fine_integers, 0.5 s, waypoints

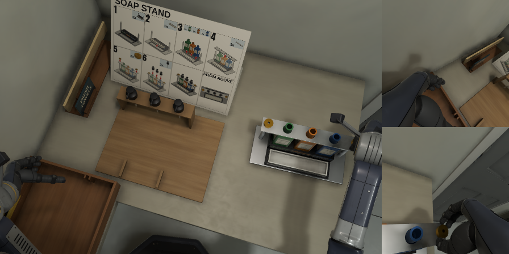R 524 -511 148, -1 0 -100, 77 -64 0, 26, tips 14 26 125, 24 67 125, 6 67 124, -9 41 56, -22 42 51. L 340 303 198, 36 -56 -75, -44 -81 39, 96, tips 15 12 123, 21 -106 124, 4 -106 125, -13 -107 122, -28 -104 102. Base. Camera 173 -94 1072, 35 5 -94, 11 -99 -1
52365,-51111,14760,-28409,-13372,102,2568,1393,2640,12451,2419,6706,12473,580,6709,12446,-915,4117,5629,-2172,4158,5113,33960,30275,19753,24920,-4649,6651,9600,1508,1202,12308,2107,-10567,12423,401,-10620,12530,-1250,-10691,12154,-2810,-10437,10222,0,0,0

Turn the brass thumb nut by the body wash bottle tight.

52412,-51209,14655,-18405,-25387,27,2823,1443,2446,12404,2422,6779,12478,580,6784,12541,-995,4010,6350,-2087,3869,5660,34000,30247,19744,24916,-4646,6643,9600,1507,1202,12308,2107,-10567,12423,401,-10620,12530,-1250,-10691,12154,-2810,-10437,10222,-6,6,-5
